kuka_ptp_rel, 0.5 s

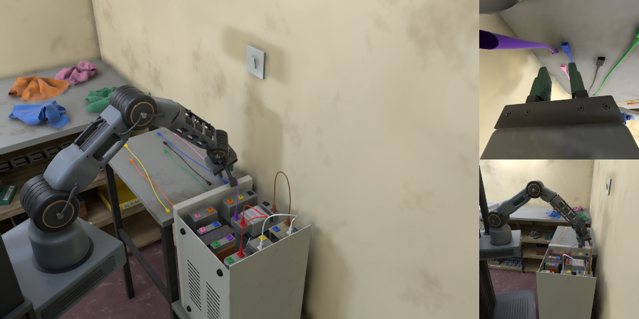R joints 16 48 87 46 28 58, 650 -99 48, 47 22 -86, -84 41 -35, 32. Torso joints 533. Camera -425 -899 968, 69 47 -55, 57 -82 1

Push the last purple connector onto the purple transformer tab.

PTP_REL {A1 0.97, A2 4.03, A3 -4.15, A4 -1.33, A5 2.06, A6 2.97}
GRIP(14.0)
